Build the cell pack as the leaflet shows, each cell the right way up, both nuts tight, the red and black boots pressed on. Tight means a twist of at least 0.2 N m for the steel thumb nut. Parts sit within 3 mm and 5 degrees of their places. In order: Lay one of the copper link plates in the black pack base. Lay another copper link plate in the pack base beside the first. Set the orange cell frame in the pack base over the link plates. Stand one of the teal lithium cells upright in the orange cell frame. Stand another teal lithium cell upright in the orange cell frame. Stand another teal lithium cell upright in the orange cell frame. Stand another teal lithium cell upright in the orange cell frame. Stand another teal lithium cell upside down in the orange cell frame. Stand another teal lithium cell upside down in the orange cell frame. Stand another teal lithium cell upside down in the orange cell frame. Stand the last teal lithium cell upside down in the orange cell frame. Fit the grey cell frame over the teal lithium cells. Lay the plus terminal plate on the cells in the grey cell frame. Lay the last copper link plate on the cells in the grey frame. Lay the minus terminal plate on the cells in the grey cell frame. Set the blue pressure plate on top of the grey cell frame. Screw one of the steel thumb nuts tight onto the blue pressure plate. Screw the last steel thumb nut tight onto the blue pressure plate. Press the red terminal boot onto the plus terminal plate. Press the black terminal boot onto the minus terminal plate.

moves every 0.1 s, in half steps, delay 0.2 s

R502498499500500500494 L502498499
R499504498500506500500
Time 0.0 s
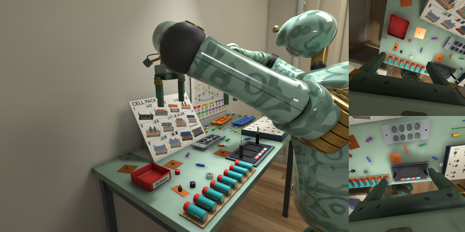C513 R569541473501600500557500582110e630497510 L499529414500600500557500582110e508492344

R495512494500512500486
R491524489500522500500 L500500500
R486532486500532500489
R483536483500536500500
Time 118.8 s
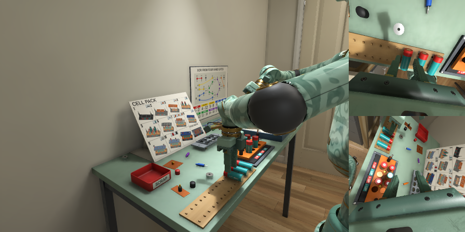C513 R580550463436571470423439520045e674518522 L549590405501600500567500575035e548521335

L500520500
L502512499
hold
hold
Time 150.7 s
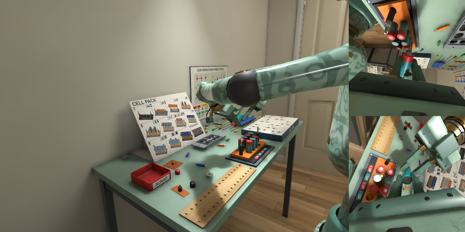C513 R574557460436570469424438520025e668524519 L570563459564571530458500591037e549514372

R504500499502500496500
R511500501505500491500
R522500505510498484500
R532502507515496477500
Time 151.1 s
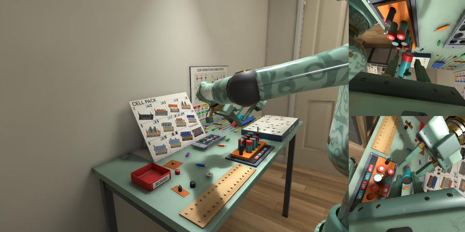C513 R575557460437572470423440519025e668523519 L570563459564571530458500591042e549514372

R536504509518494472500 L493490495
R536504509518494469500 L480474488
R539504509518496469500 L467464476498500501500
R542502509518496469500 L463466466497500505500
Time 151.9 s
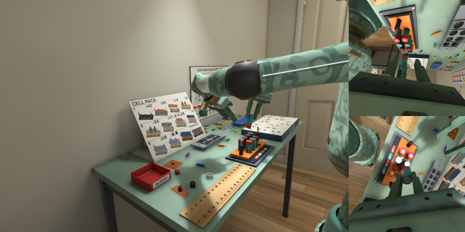C513 R590559464473595487404473502025e659508519 L561556449559576527458500591042e546509366

R536522509515496474500 L473516400483502535500
R529540507513496478500 L474516397480502535500
R519556505508496485500 L474516397480500535500
R513566503505498491500 L471514394483500535500
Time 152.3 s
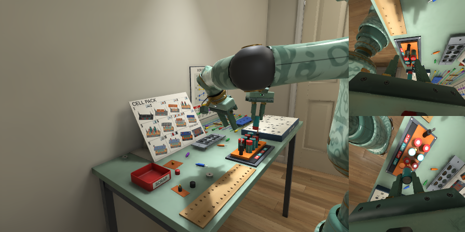C513 R597562465493600497400493496025e654502518 L555559429538591518458500591042e543502350

R508562501503500495500 L472512398483500535500
R506550500 L474512404483500533500
R501530502 L479510419485500528500
R500512500 L484506440488500520500
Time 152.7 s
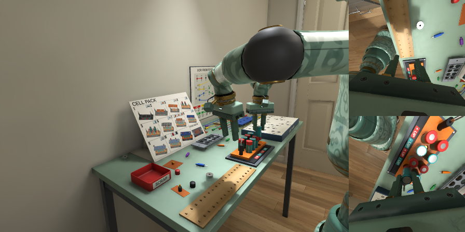C513 R600576466500600500400500495025e651507516 L549562408513599507457500590042e545498334

L490504466492500512500
L496502485
hold
hold
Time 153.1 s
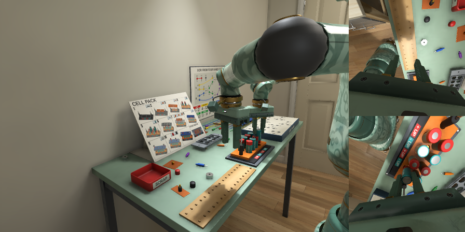C513 R600578466500600500400500495025e651509515 L546563397500600500457500590042e547496326

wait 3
R501502502
R501506502
R503506500
R503506500
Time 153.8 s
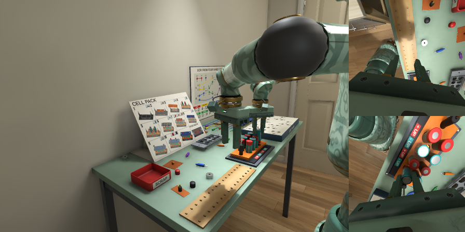C513 R600579466500600500400500495025e651509515 L546563397500600500457500590042e547496326

R501506502
R500506500
R500504500
R502502499
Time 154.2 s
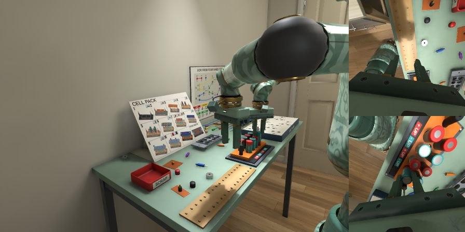C513 R600580466500600500400500495025e652510515 L546563397500600500457500590042e547496326

R502502499
R500504500
R500508500
R502510499
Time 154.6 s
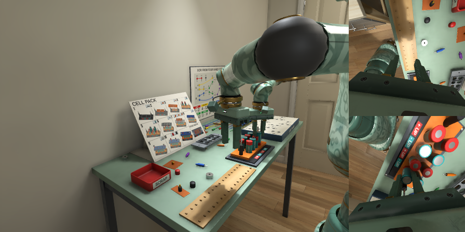C513 R600581466500600500400500495025e652511515 L546563397500600500457500590042e547496326

R502510499
R500508500
R500506500
hold
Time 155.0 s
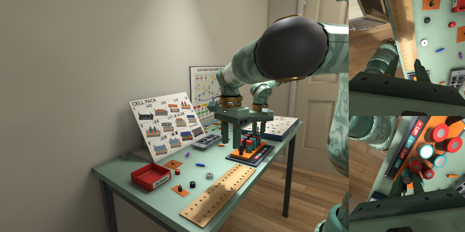C513 R600584466500600500400500495025e652512515 L546563397500600500457500590042e547496326

hold
R502500499500500500510
R502500499500500500505
hold
R500500500
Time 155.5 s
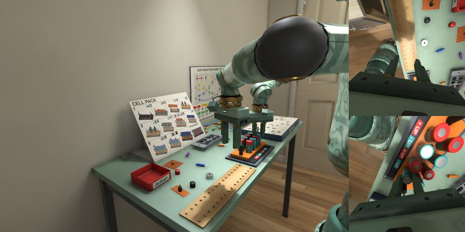C513 R600584466500600500400500495031e651513515 L546563397500600500457500590042e547496326

R500496500
R500478500
R498460501500502500505
R491462502500508500500
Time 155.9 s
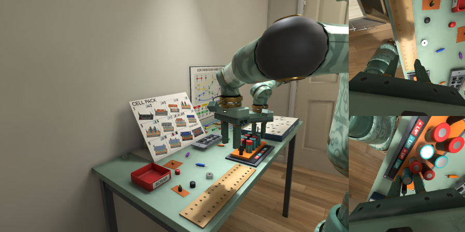C513 R600584466500600500400500495030e651513515 L546563397500600500457500590042e547496326

R483472504500514500511
R471480509500522500500
R459484511498530501512
R455486512498534501500
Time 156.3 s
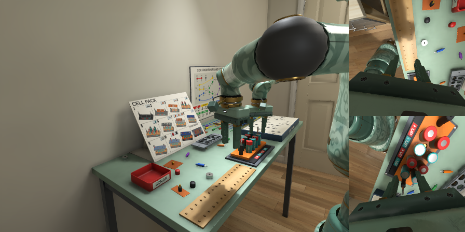C513 R598577467500600500400500500046e651509515 L546563397500600500457500590042e547496326

R453486513500538500512
R449486514500538500500
R449486514500538500512
R451486513501538502500
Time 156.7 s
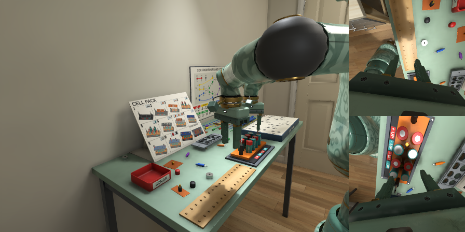C513 R589574470500600500403500525070e647509512 L546563397500600500457500590042e547496326

R451486513501538502511
R453486513498536501500
R458488512498532501504
R468490509501524502500
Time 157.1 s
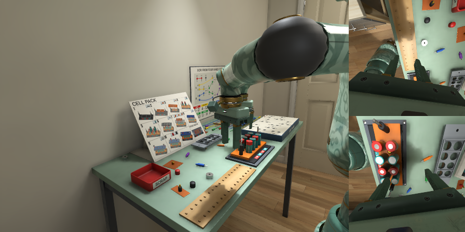C513 R578571473500600500414500551093e641509508 L546563397500600500457500590042e547496326

R478492505501516502500
R490496503
hold
hold
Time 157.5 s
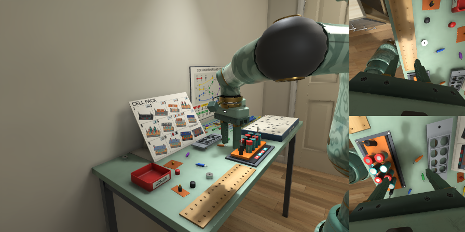C513 R570569475500600500425500566097e637508504 L546563397500600500457500590042e547496326

hold
B501500500
B504500500
B507499500
B511498500
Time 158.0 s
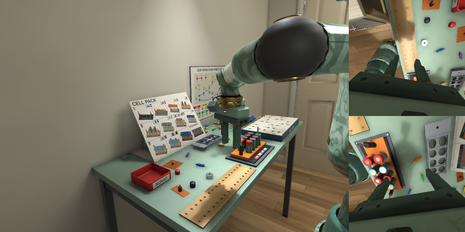C513 R570569475500600500425500567097e636508504 L546563397500600500457500590042e547496326

B515498500
L501498502 B518498500
B521497499
B523497499
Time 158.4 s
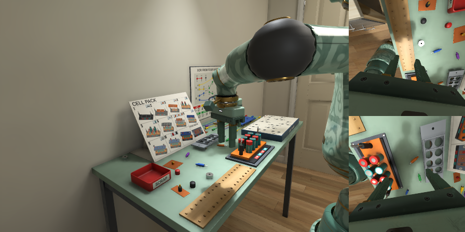C513 R567569478499600500425500567097e633508507 L543563400500600500457500590042e544496329

B524497500
B524497500
B524497500
B523497499
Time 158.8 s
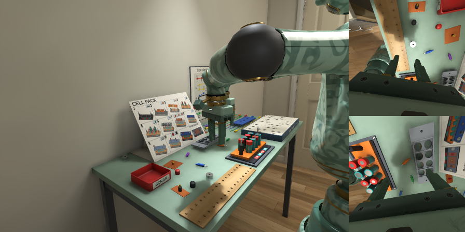C513 R560569485500600500426500567097e626508514 L536563407500600500457500590042e536496335

B522497500
B520497500
B517498500
B513498499
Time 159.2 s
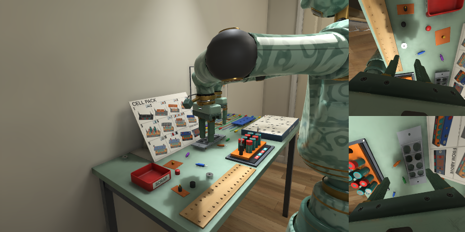C513 R552569492500600500426500567097e619508520 L528563414500600500457500590042e529496342

B510499500
B506499500
hold
hold
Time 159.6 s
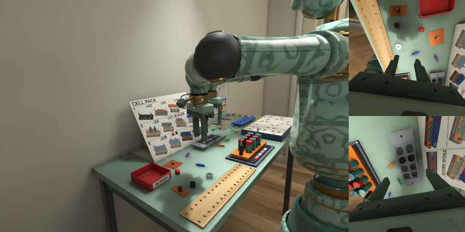C513 R548569496500600500426500567097e615508525 L524563418500600500457501590042e525496347

hold
hold
hold
R500520500
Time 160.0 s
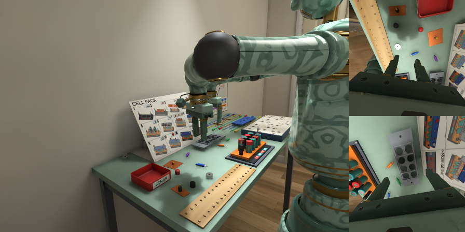C513 R548569496500600500426500567097e614508525 L523563418500600500457500591042e524496347

R499542498
R496564498
R496570498
R499560498
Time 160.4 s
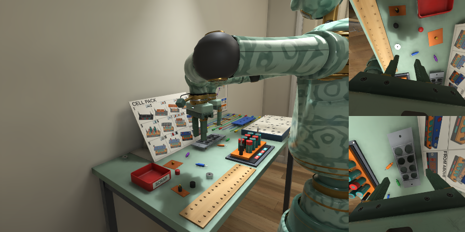C513 R547574496500600500426500567097e614511524 L523563418500600500457500591042e524496347

R500540500
R503522500
R502506499
hold
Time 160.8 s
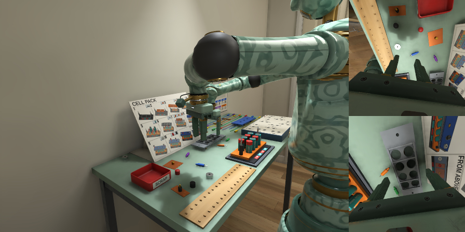C513 R547586496500600500426500567097e614518521 L523563418500600500457500591042e524496347

R500498500
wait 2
R500514500502500499497
R500530500
R500536497500500497497
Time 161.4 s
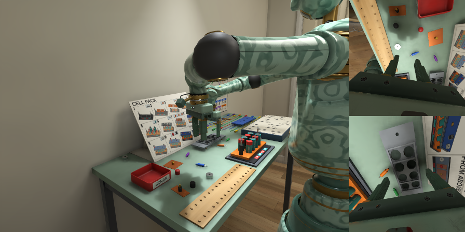C513 R547587496500600500426500567097e614519521 L523563418500600500457500591042e524496347

R500530500500500500495
R500526500
R503522500
R502512499
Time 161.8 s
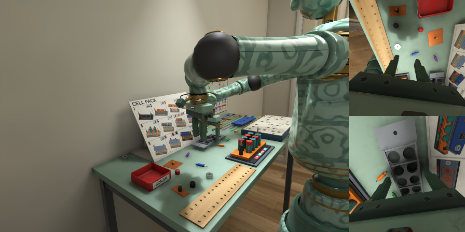C513 R547594496501600500426501567089e613522519 L523563418500600500457500591042e524496347

hold
hold
R500500500500500500460
R500500500500500500460
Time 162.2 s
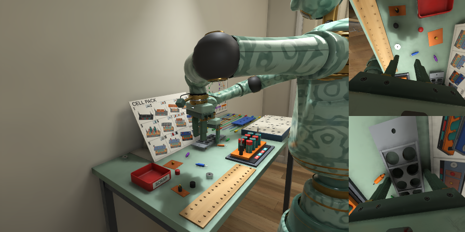C513 R547597496500600500426500567089e613524518 L523563418500600500457500591042e524496347

R502498499500500500460
R502498499500500500490
R500498500500500500490
R500498500500500500490
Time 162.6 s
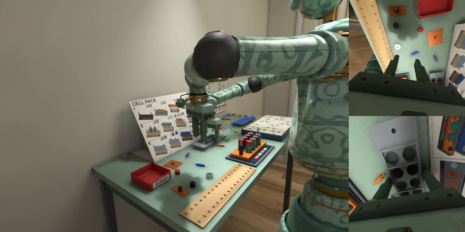C513 R547597496501600500426500567080e613524518 L523563418500600500457500591042e524496347

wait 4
R503480497
R509462492
R524454479
R541456465
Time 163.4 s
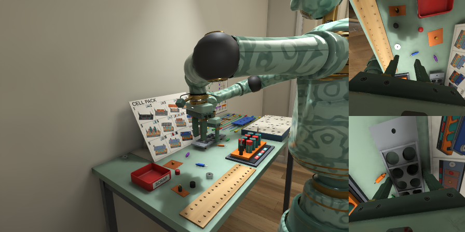C513 R547594495500600500426500567080e613523518 L523563418500600500457500591042e524496347

R558458451
R566456442
R571454438
R572452437
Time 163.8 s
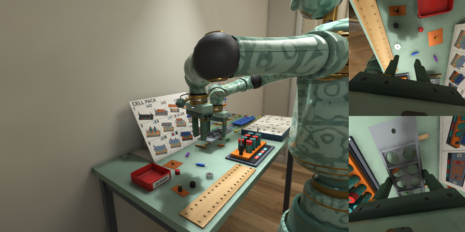C513 R556585487500600500426500567080e617519524 L523563418501600500457500591042e524496347

R572454437
R572454437
R572454437
R569456439
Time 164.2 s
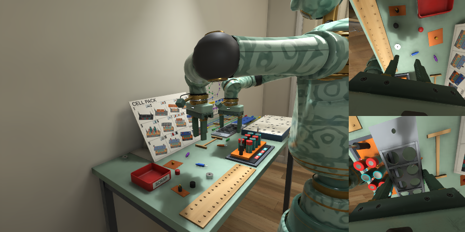C513 R571576474500600500426500567080e619516527 L523563418501600500457500591042e524496347

R560462447
R548470457
R534486472
R521504482
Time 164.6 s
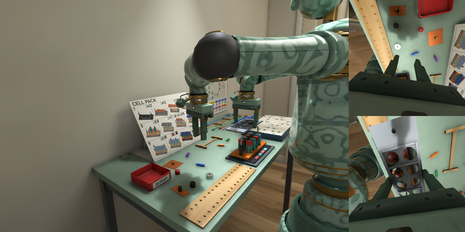C513 R584567462500600500426500567080e618514527 L523563418500600500457500591042e524496347

R511520491500502500500
R503526497
R500516500498500501500
hold
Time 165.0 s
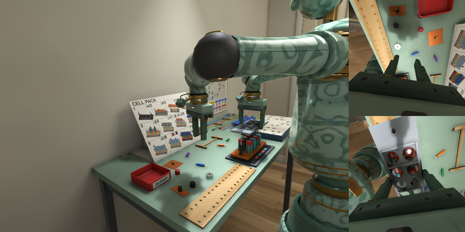C513 R588569459501600500426500567080e616515525 L523563418500600500457500591042e524496347

R502500499
hold
hold
hold
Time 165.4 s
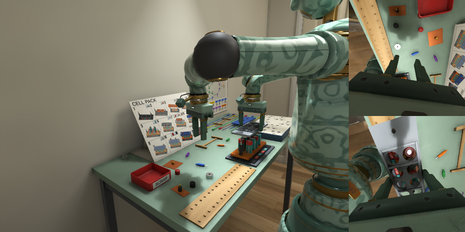C513 R588570459500600500426500567080e617517525 L523563418500600500457500591042e524496347

hold
R501500502502500499500
R501504502503498497500
R501506502
R500506503500500500500
R500506503
R500508500498500501500
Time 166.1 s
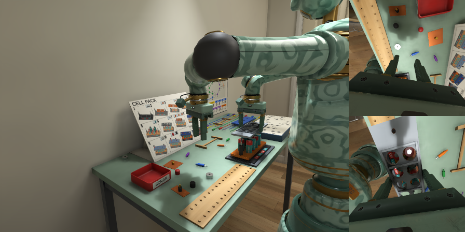C513 R588572459501600501425500567080e617517525 L523563418500600500457500591042e524496347

R502508499
R500504500
R500502500
R500502500
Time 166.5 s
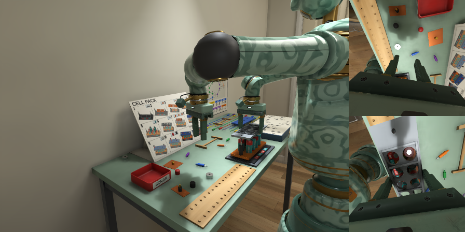C513 R588573459501600500426501567080e618518525 L523563418500600500457500591042e524496347

R502506499
R502508499
R502510499
R502510499
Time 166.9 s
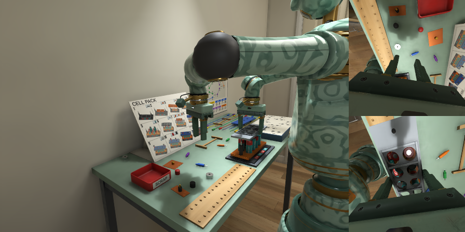C513 R588574459501600500426500567080e618519525 L523563418500600500457500591042e524496347

R501510502
R501510502
R500510500
R500510500
